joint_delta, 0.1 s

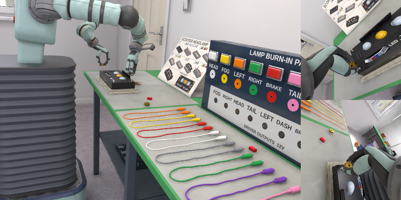R joints 85 41 -87 88 150 -137 -110, 442 -181 99, 0 0 -100, -70 -72 0, 16, tips 14 24 104, 18 52 105, 4 53 105. L joints 90 38 -101 136 79 -118 172, 351 70 97, 0 0 -100, -99 -15 0, 16, tips 13 -24 104, 18 -53 105, 3 -54 105. Torso joints 245. Base. Camera 16 -1381 381, 39 87 -31, 92 -39 7

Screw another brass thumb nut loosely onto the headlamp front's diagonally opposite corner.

R494498502497493502498485t502517495i500489496m500494498 L495498498496495501499484t500490497i500503499m500507497 B500500500
